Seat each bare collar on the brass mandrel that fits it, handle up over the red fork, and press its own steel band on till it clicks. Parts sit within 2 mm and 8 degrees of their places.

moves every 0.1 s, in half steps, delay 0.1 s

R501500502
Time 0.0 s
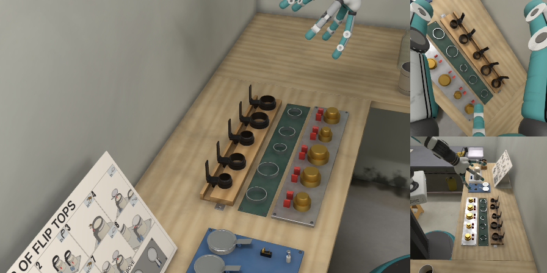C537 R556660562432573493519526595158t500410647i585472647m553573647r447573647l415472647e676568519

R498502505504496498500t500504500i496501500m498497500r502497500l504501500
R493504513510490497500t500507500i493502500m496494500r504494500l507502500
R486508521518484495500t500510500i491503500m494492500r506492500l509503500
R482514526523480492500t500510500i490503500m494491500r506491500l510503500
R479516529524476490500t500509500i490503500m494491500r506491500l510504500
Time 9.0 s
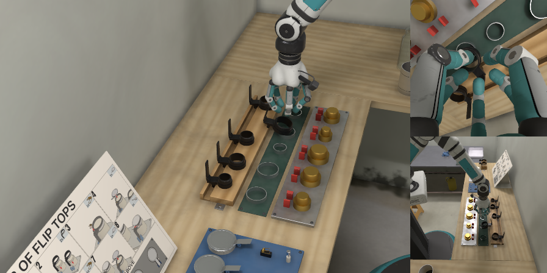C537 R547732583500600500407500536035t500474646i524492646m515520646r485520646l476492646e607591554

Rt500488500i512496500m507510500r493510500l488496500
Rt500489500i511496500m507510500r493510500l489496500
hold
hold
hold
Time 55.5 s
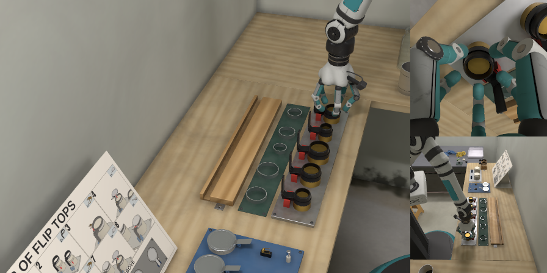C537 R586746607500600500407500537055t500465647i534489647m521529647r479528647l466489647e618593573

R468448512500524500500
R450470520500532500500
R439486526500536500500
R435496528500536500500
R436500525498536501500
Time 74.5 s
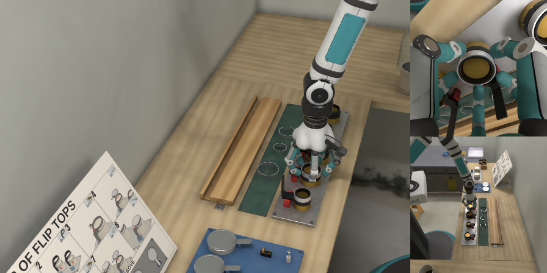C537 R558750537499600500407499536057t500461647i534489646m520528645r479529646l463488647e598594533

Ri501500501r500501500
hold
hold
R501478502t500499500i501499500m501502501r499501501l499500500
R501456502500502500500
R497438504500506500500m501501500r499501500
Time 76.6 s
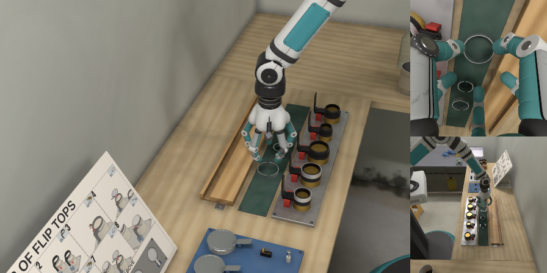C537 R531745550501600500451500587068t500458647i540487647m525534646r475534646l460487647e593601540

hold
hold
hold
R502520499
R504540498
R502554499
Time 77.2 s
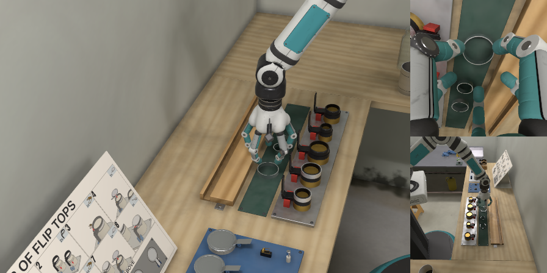C537 R531746550500600500451500587068t500458647i540487647m525534646r475534646l460487647e592602540

R500554500
R503546501
R503532501
R503516501
Rt500502500i498501500m502503502r501499500l502500500
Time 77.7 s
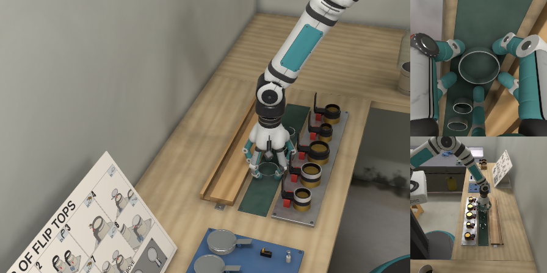C537 R531759550500600500451500587064t500458647i540487647m521529645r475534646l460487647e587611540

Rt500505500i495502500m500500502r503496500l505501500
Rt500505500
Rt500505500i495501500m500500502r503496500l505502500
Rt500501500i495501500m503504502r503496500l501500500
Ri495501500r503496500
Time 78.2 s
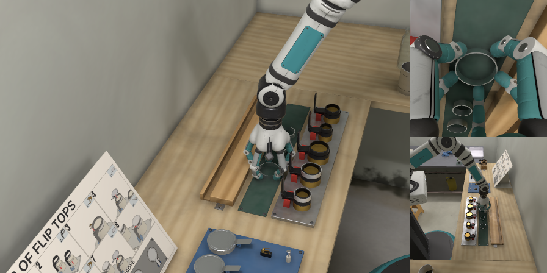C537 R531759550499600501451499587056t500462647i535489647m519526645r478530646l463488647e586611540

Ri495502500r503496500
Ri498501500r499500500
Rt500505498i496502498m499499500r503496498l506502498
Rt500508497i491503496m497495498r506492496l511504496
Rt500511497i488504495m494492497r508489495l514505495
Rm495492497
hold
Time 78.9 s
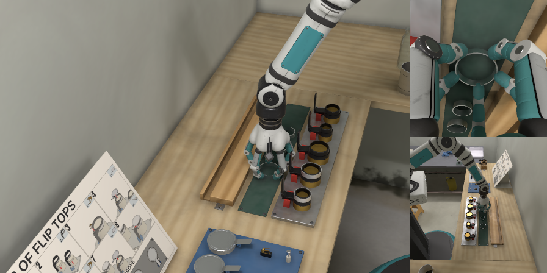C537 R531759550499600501451499587052t500464646i531490646m518526645r480528646l464489646e586611540

Rt500509497
hold
R501498502
R501482502
R501458502
R503426501
R510406502500498500500
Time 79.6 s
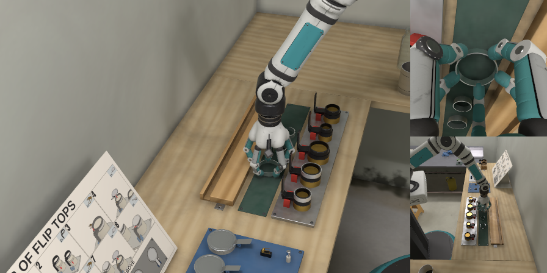C537 R531756550500600500451500587052t500464647i531490646m519526645r480528646l465489646e588608540

R518406504500488500500
R530420509499476498500
R547444516499468498500
R565468520500462500500m493492496l513502496
R575486521500460500500
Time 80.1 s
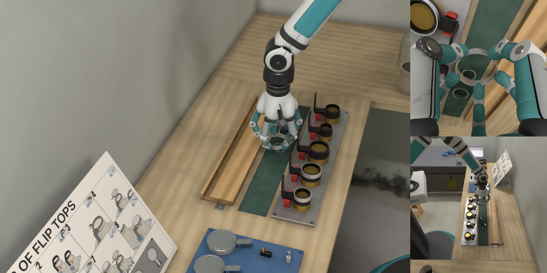C537 R537734552500600500438500578052t500464647i531490646m519526645r480528646l465489646e601592539

R578494522500460500500
R578498522500462500500
R578502522500462500500
R575514521500462500500
R567526519500466500500
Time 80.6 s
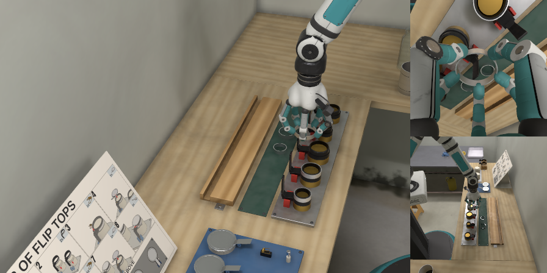C537 R558733557499600500414499551052t500464647i531490646m518526645r480528646l465489646e611584542

R542536511499480498500
R516542505
R503528501
hold
hold
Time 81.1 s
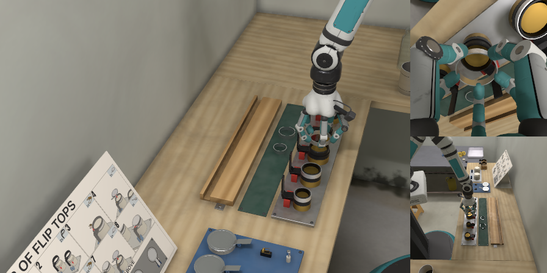C537 R567742560500600499407500536052t500464647i531490646m518526645r480528646l465489646e609587546

hold
hold
hold
R501516502503500501500
R502530504m494492497l512504497
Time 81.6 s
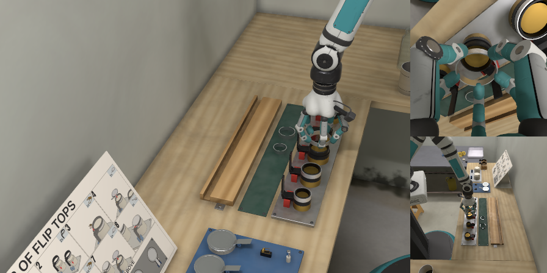C537 R567742560500600499407500536052t500464647i531490646m518526645r480528646l465489646e609587546

R503532501
R503524501
R503520501
R501518502
R501512502
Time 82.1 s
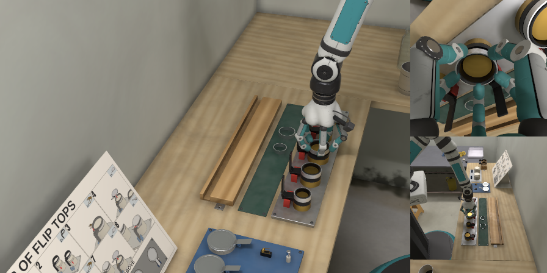C537 R567749560499600500407499536052t500464647i531490646m518526645r480528646l465489647e603592548

hold
hold
R503510501t500514495i482506492m490487493r511484492l519505492
R503516501t500518492i476508488m486482489r515479488l525507488
R503522501
R503524501t500518492m487482490l525508488
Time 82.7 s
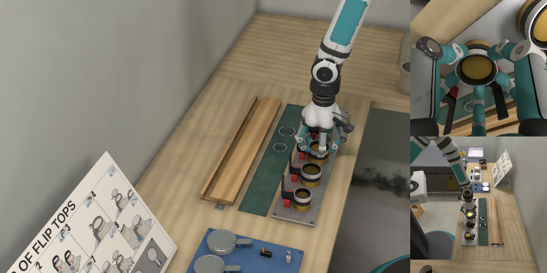C537 R567750560499600500407499536051t500464646i531490646m518525644r481527645l465489646e602593548

R501522502m488482491l525508489
Rt500514495i482506492m491487494r511484493l519506493
R503510501t500505499i493502498m496495498r504494498l507502498
R503498501t500499500i500500501m500501500r500500501l500500501
R503498501r500501500l499500500
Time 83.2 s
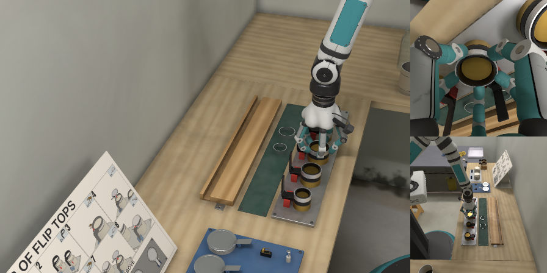C537 R567751560499600500407499536051t500464646i531490645m518525644r481527645l465489646e602593548

Rt500499500i501500500r500501500
Rm500501500r500501499l500500499
Rt500498500i502500499m501502500r498502500l498499500
Rt500494500i508497499m505507501r495506500l494498500
Rt500493500i510497500m506508502r495506501
Rt500496501i507497501l497498501
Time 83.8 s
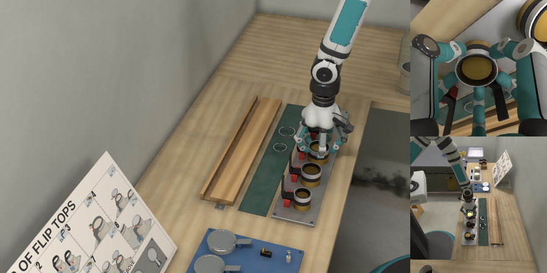C537 R567750560499600500407499536059t500460646i535489646m520529645r478531646l462488646e602593548

Rt500499500
Rt500501500
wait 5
R502498499
hold
hold
hold
R500474500t500498500i501500500m502502500r498501500l498500500
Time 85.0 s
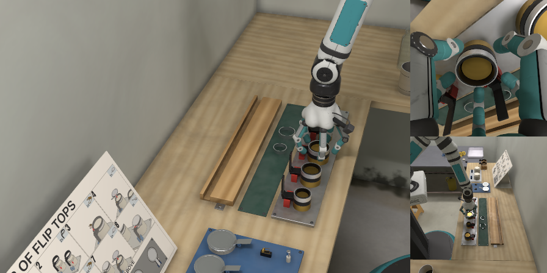C537 R567750560499600500407499536071t500456646i542486647m525535646r475535646l459486647e603593548

R501450502t500501500i498501500m499499500r500499500l502501500
R497438504500508500500t500505500i495502500m497496500r503496500l506502500
R490440507500516500500t500509500i491503500m495492500r505493500l509503500
R476454515498526501500t500511500i490503500m494491500r506491500l505502500
R464474521498536501500t500505500i495502500m497496500r503496500l505502500
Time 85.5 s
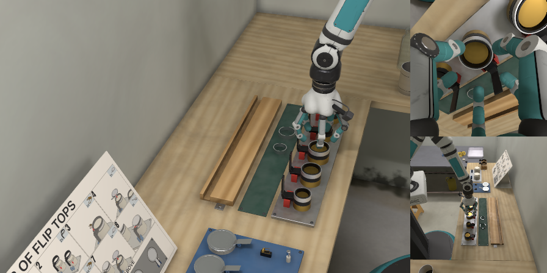C537 R566739561499600501409499542064t500460646i538488647m523532646r477532646l463488647e610585545

R457488525499540498500t500504500i496501500m497496500r503496500l505502500
R455494526499540498500t500504499i494502498m496495498r504495498l508503498
R455496526500540500500t500501500i498501500m499499500r501499500l502500500
R457500525500538500500t500503499i495502498m497496498r503496498l506502498
R457502525500538500500t500499501i501500501m501501501r499501501l499499501
